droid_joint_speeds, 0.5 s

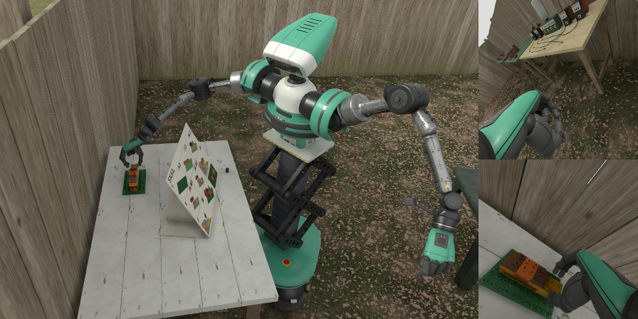R joints 65 58 -67 82 41 -62 64, 616 -406 75, 1 1 -100, 85 -53 0, 34, tips 15 21 124, 24 69 125, 7 70 125, -10 43 56, -22 42 51. L joints 3 131 -72 86 43 30 91, 255 734 174, -1 0 -100, -90 -43 1, 0, tips 17 -37 106, 18 -57 108, 6 -43 74, -10 -40 66, -21 -39 59. Torso joints 231. Base. Camera 1157 872 1001, -57 -61 -55, -75 65 5

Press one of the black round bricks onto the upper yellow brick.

[0.05, 0.03, 0.05, 0.06, 0.05, -0.09, -0.05, 0.47, 0.000, -0.007, 0.000, 0.000, 0.011, 0.000, 0.000, 0.013, 0.000, 0.000, -0.003, 0.015, 0.001, -0.003, 0.015, 0.00, 0.00, 0.00, 0.00, 0.00, 0.00, 0.00, 1.00, 0.000, 0.000, 0.000, 0.000, 0.000, 0.000, 0.000, 0.000, 0.000, 0.000, 0.000, 0.000, 0.000, 0.000, 0.000, 0.000, 0.000, 0.000, 0.000]
